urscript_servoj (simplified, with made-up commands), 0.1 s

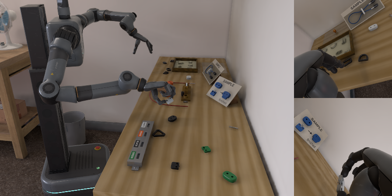R joints -23 46 8 116 -2 -29 35, 528 -504 85, 53 -32 -79, 83 -2 56, 15, tips 17 24 108, 26 67 109, 6 44 68, -13 42 61. L joints 60 86 -54 120 -113 65 -125, 520 198 149, 0 0 -100, -100 0 0, 96, tips 17 13 122, 29 -106 123, 6 -107 125, -18 -107 121. Torso joints 592. Base. Camera 230 -1585 592, 16 90 -40, 98 -18 -2
right: servoj([-0.3951, 0.7957, 0.1473, 2.0218, -0.0265, -0.5109, 0.6189])
right: rq_move(216)
right: set_thumb([0.017, 0.024, 0.108])
right: set_index([0.026, 0.067, 0.109])
right: set_middle([0.006, 0.044, 0.068])
right: set_ring([-0.013, 0.042, 0.061])
left: servoj([1.0441, 1.5047, -0.9413, 2.0904, -1.9754, 1.1406, -2.1848])
left: rq_move(0)
left: set_thumb([0.017, 0.013, 0.122])
left: set_index([0.029, -0.106, 0.123])
left: set_middle([0.006, -0.107, 0.125])
left: set_ring([-0.018, -0.107, 0.121])
set_torso([0.592])
set_base([0.000, 0.000, 0.0000])

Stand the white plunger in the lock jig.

right: servoj([-0.3854, 0.6750, 0.1892, 2.0429, -0.0690, -0.5634, 0.6797])
right: rq_move(223)
right: set_thumb([0.018, 0.025, 0.107])
right: set_index([0.026, 0.064, 0.108])
right: set_ring([-0.013, 0.042, 0.060])
